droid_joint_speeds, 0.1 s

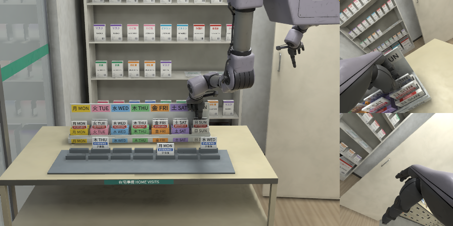R joints 65 13 7 124 25 -123, 768 -443 308, 25 -39 -89, 82 -40 41, 96, tips 15 -12 123, 26 105 124, 5 106 125, -16 106 122, -40 102 103. L joints 6 -5 74 13 -40 -20, 517 186 106, 8 -10 -99, -97 23 -10, 4, tips 15 -35 125, 21 -53 126, 5 -55 124, -12 -43 55, -28 -40 51. Torso joints 805. Base. Camera -1211 823 700, 92 -26 -30, -27 -96 0

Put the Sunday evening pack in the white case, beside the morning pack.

[0.00, 0.00, 0.01, 0.01, 0.00, -0.01, 0.00, 0.000, 0.000, 0.000, 0.000, 0.000, 0.000, 0.000, 0.000, 0.000, 0.000, 0.000, 0.000, 0.000, 0.000, 0.000, -0.06, -0.02, 0.29, -0.07, -0.22, 0.07, 0.91, 0.004, 0.014, 0.000, -0.001, -0.003, -0.024, 0.000, 0.000, 0.000, 0.000, 0.000, 0.000, 0.000, 0.000, 0.000, 0.000, 0.000, 0.000, 0.00]
